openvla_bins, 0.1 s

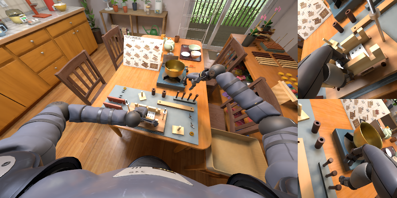R 278 -90 709, 0 59 81, -50 -70 51, 34, tips 15 22 125, 24 71 125, 6 71 126, -10 40 66, -21 39 59. L -33 129 664, -1 59 80, -25 78 -58, 7, tips 15 -34 124, 24 -56 125, 7 -56 126, -10 -42 56, -22 -42 51. Base. Camera 700, 0 -59 -81

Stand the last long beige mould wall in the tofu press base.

128 128 128 128 128 128 90 128 128 128 128 128 128 128 128 128 128 128 128 128 128 128 128 129 129 131 127 127 0 128 128 128 128 128 128 128 128 128 128 128 128 128 128 128 128 128 128
